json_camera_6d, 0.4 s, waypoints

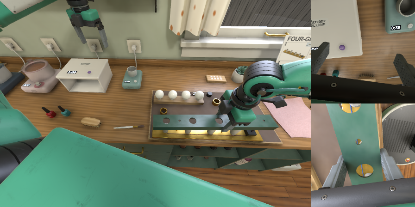R 257 70 446, 0 61 79, 0 79 -61, 54. L -281 -282 533, 0 61 79, 95 25 -20, 110. Base. Camera 1368, 0 -61 -79
{"right": {"position": [0.257, 0.070, 0.446], "rotation": [1.000, 0.001, 0.000, -0.001, 0.791, -0.612], "gripper": 0.054}, "left": {"position": [-0.281, -0.282, 0.533], "rotation": [0.321, -0.748, 0.581, 0.947, 0.253, -0.198], "gripper": 0.110}, "base": [0.000, 0.000, 0.000]}

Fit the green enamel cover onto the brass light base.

{"right": {"position": [0.257, 0.095, 0.477], "rotation": [1.000, 0.009, -0.005, -0.010, 0.788, -0.615], "gripper": 0.044}, "left": {"position": [-0.281, -0.282, 0.533], "rotation": [0.321, -0.748, 0.581, 0.947, 0.253, -0.197], "gripper": 0.110}, "base": [0.000, 0.000, 0.000]}
